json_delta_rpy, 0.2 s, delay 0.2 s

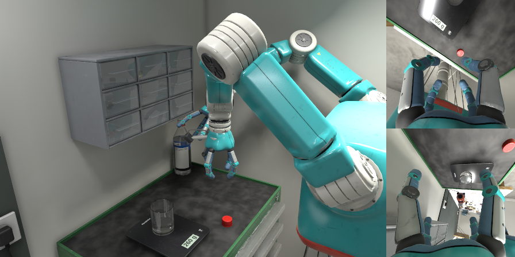R 512 38 260, 28 57 -78, -63 72 30, 126, tips 0 -73 123, 72 0 123, 0 72 123, -72 0 123. L 357 157 221, -1 0 -100, 99 -14 -1, 56, tips 0 35 123, 35 0 123, 0 -35 123, -35 0 123. Camera -39 855 639, 54 -77 -34, -83 -56 -2

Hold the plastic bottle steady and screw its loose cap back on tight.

{"right": {"position": {"x": 6.9, "y": -9.8, "z": -15.7}, "rotation": {"roll": -2.2, "pitch": -7.9, "yaw": -0.4}}, "left": {"position": {"x": -1.5, "y": -7.3, "z": -22.9}, "rotation": {"roll": 0.1, "pitch": -0.4, "yaw": 8.1}}}
